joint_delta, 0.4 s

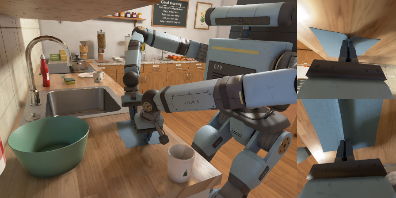R joints 105 24 -125 96 -68 42 -25, 606 -73 26, 4 34 -94, 99 -11 0, 3. L joints 95 30 -112 91 109 -56 137, 626 102 26, -4 -34 -94, 99 -11 0, 3. Torso joints 283. Camera 898 666 396, -42 -85 -33, -90 43 4

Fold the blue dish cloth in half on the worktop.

R536513545473551576463498 L543493532468548436480497 T501
